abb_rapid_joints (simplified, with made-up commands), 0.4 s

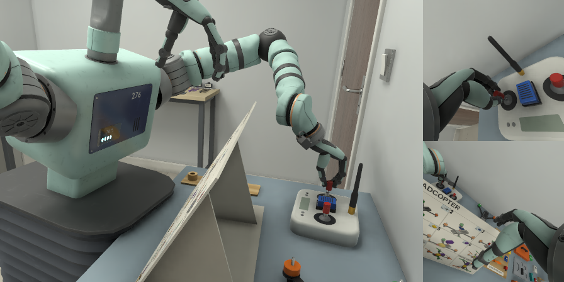R joints 148 74 -78 127 -105 112 -131, 358 -113 357, -8 0 -100, 100 0 -8, 81, tips 13 -10 103, 18 89 104, 3 90 105. L joints 115 64 -109 114 84 -85 138, 564 214 78, 3 1 -100, -87 -50 -3, 6, tips 13 -30 104, 20 -50 105, 5 -48 105. Torso joints 165. Base. Camera 592 -529 402, -40 86 -32, 90 43 4
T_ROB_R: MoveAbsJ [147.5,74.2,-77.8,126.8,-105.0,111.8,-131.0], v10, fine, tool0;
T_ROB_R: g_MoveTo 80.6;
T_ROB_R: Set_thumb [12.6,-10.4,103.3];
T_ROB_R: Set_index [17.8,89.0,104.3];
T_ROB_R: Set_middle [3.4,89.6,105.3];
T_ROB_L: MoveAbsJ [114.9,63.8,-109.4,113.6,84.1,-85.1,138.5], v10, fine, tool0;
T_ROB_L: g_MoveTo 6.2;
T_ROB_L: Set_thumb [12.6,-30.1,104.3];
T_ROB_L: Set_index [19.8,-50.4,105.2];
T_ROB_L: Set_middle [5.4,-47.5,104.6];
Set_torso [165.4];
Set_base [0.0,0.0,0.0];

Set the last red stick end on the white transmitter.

T_ROB_L: MoveAbsJ [114.3,63.6,-109.6,113.7,83.2,-84.9,139.1], v20, fine, tool0;
T_ROB_L: g_MoveTo 0.0;
T_ROB_L: Set_thumb [13.5,-39.7,101.4];
T_ROB_L: Set_index [18.8,-45.2,103.4];
T_ROB_L: Set_middle [5.2,-44.3,102.9];
Set_base [-0.1,0.0,0.0];
